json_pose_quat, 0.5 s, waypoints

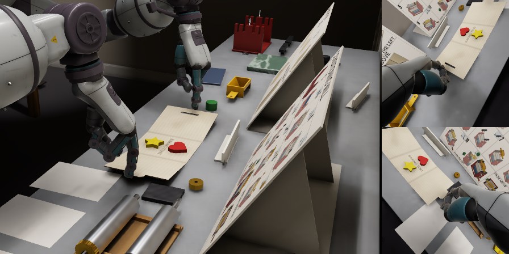R 579 198 867, -31 -28 -91, 70 58 -42, 0, tips 44 96 117, 39 135 150, 7 50 80. L 420 636 862, -35 5 -94, -93 13 35, 0, tips 44 -96 117, 40 -134 150, 7 -49 80. Camera 1214 -276 1299, -58 70 -42, 76 65 4
{"right": {"position": [0.579, 0.198, 0.867], "rotation": [0.082, -0.412, -0.886, 0.197], "gripper": 0.000, "thumb": [0.044, 0.096, 0.117], "index": [0.039, 0.135, 0.150], "middle": [0.007, 0.050, 0.080]}, "left": {"position": [0.420, 0.636, 0.862], "rotation": [0.116, 0.647, -0.741, -0.137], "gripper": 0.000, "thumb": [0.044, -0.096, 0.117], "index": [0.040, -0.134, 0.150], "middle": [0.007, -0.049, 0.080]}}

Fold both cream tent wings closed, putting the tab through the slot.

{"right": {"position": [0.570, 0.216, 0.915], "rotation": [0.084, -0.404, -0.890, 0.196], "index": [0.046, 0.139, 0.148], "middle": [0.007, 0.050, 0.081]}, "left": {"position": [0.427, 0.617, 0.912], "rotation": [0.118, 0.641, -0.746, -0.136], "index": [0.045, -0.142, 0.147], "middle": [0.007, -0.050, 0.080]}}
